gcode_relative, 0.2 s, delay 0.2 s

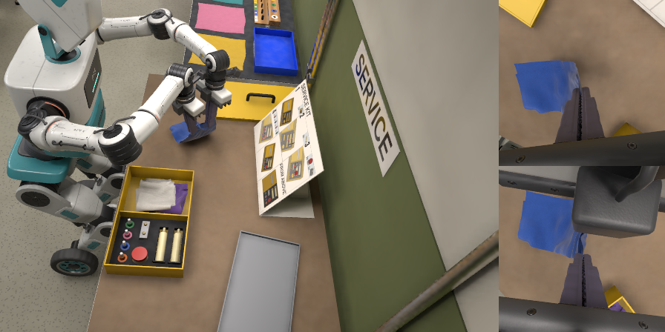R 469 -79 135, 15 12 -98, 67 -74 1, 2. L 528 -26 121, -5 -5 -100, 67 -74 0, 2. Base. Camera 494 -1046 1131, 13 63 -77, 99 -4 13

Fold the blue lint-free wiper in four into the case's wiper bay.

T1 G91 G1 X-8.2 Y11.7 Z18.5 A0.0 B0.0 C0.0 S0.3
T2 G91 G1 X-7.7 Y11.9 Z18.5 A0.0 B0.0 C0.0 S0.0
